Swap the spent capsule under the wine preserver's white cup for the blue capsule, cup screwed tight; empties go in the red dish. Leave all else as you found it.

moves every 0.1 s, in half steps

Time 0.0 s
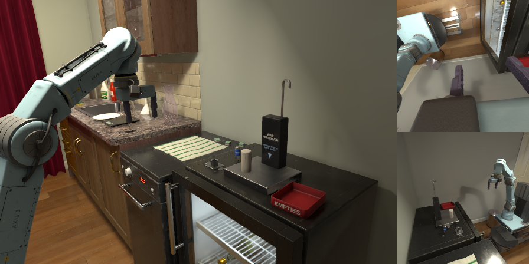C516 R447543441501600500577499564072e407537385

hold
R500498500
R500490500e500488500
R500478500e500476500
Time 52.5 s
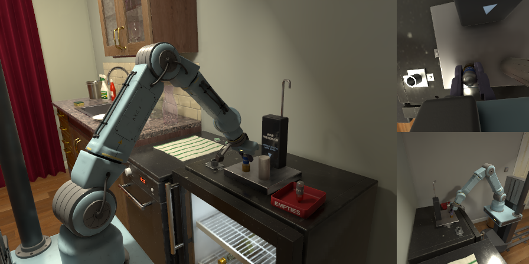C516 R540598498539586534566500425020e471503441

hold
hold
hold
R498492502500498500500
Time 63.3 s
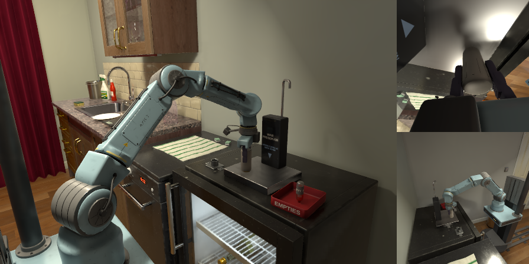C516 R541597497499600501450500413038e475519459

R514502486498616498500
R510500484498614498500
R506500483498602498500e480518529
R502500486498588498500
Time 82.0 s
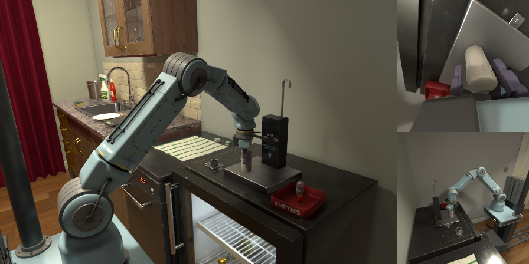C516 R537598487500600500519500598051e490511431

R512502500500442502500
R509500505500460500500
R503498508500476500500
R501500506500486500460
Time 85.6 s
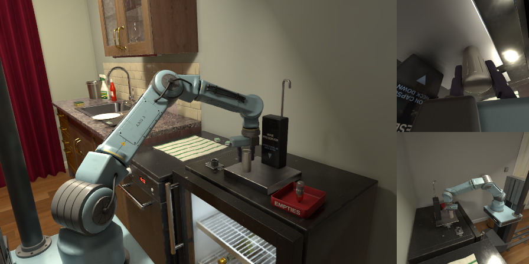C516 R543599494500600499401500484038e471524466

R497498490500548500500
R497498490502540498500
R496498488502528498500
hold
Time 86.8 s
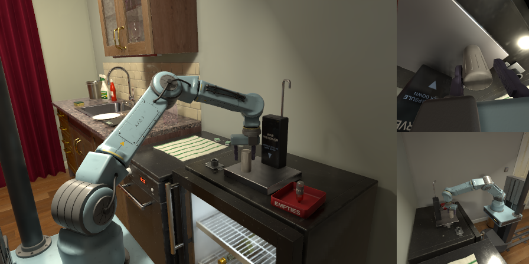C516 R544596493500600499400500507052e470525468

R501430494502498498500
R497416494503494495505
R482420486507488489500
R468438476510482482509
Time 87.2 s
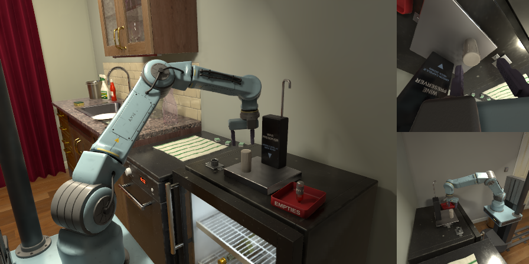C516 R542580491506600504400506500059e465516462

R462456473511478478500
R462464471513476476504
R459470469513476476500
R460470471513476476504
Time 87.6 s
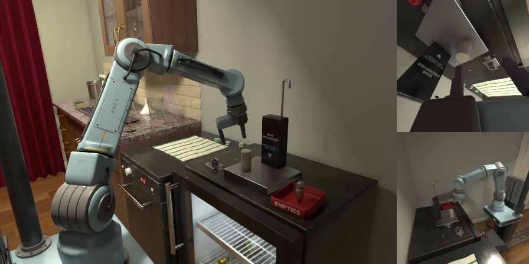C516 R533572484522596516404524484067e451500451

R460470471511478476500
R457468470511478478500
R462472473511480480500
R471478478508484483500
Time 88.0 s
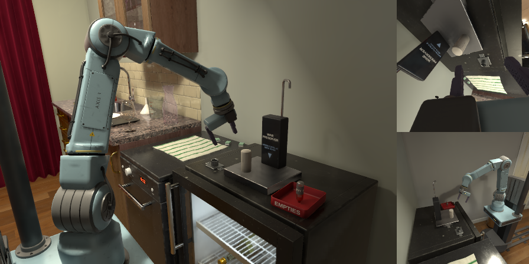C516 R525566478533590528412540474069e440489433

R482488490505490491500
hold
R502500500500500500500
hold
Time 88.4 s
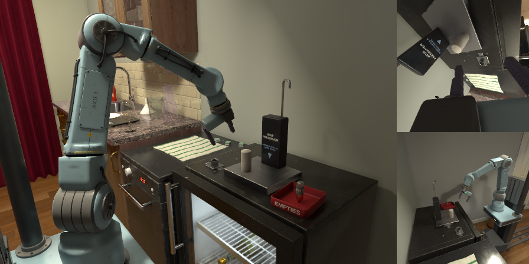C516 R523565477535588531415544471069e439487428

R500500500
hold
hold
hold
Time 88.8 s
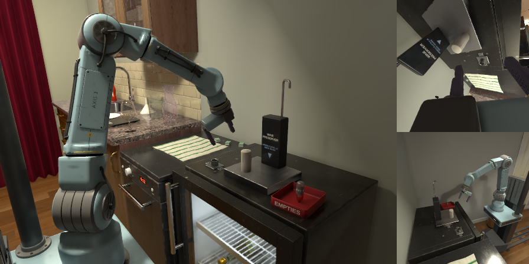C516 R523565477535588531415544471069e439487428

hold
hold
hold
hold
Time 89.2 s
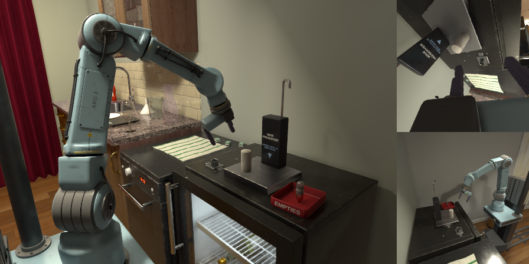C516 R523565477535588531415544471069e439487428

done
